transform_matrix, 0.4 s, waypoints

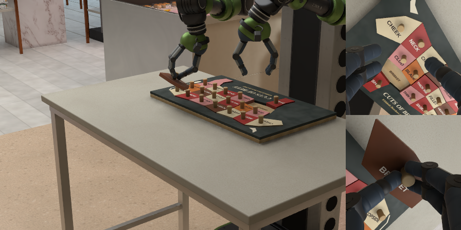R 403 -114 976, 43 -21 -88, 80 -36 48, 2, tips 0 -9 145, 12 10 146, -12 10 146. L 324 166 1038, -7 4 -100, 75 -66 -8, 50, tips 0 34 146, 12 -33 147, -12 -33 147. Base. Camera 1424 1324 1475, -54 -77 -34, -82 58 -2
right matrix: 0.418 0.798 0.434 0.403 0.908 -0.361 -0.211 -0.114 -0.012 0.483 -0.876 0.976; gripper: 0.002; thumb: 0.000 -0.009 0.145; index: 0.012 0.010 0.146; middle: -0.012 0.010 0.146
left matrix: 0.658 0.750 -0.072 0.324 0.753 -0.657 0.041 0.166 -0.017 -0.081 -0.997 1.038; gripper: 0.050; thumb: 0.000 0.034 0.146; index: 0.012 -0.033 0.147; middle: -0.012 -0.033 0.147
base: 0.000 0.000 0.000

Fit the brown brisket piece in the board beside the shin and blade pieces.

right matrix: 0.474 0.834 0.284 0.328 0.881 -0.447 -0.156 0.022 -0.003 0.325 -0.946 0.966; gripper: 0.000; thumb: 0.000 -0.004 0.142; index: 0.012 0.006 0.144; middle: -0.012 0.005 0.144
left matrix: 0.191 0.978 -0.086 0.368 0.982 -0.190 0.012 0.309 -0.005 -0.087 -0.996 1.036
